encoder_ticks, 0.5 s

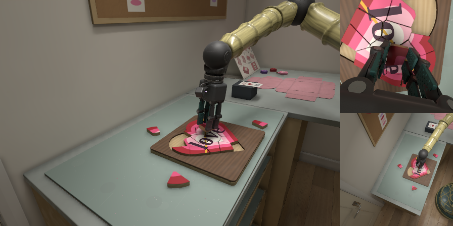R joints 124 39 61 119 107 69 11, 639 -91 86, 8 5 -100, 86 -50 4, 36. Torso joints 521. Camera 409 547 417, 47 -78 -40, -86 -50 -4
3459,2494,2747,3401,3266,2839,2176,36,521

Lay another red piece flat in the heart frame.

3450,2528,2801,3529,3220,2841,1765,26,521
